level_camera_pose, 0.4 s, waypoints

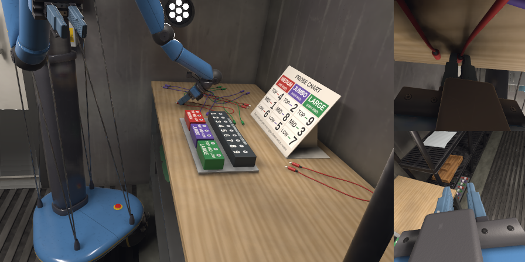R -233 105 611, 58 37 -73, -78 0 -63, 27. L -26 563 1463, -68 71 17, -25 0 -97, 10. Base. Camera 581, 4 44 89, 100 -10 0
R442526403558537427422500437027 L493641616432571517475500403010 B500500500

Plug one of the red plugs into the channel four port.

L499629606442578525474512404000
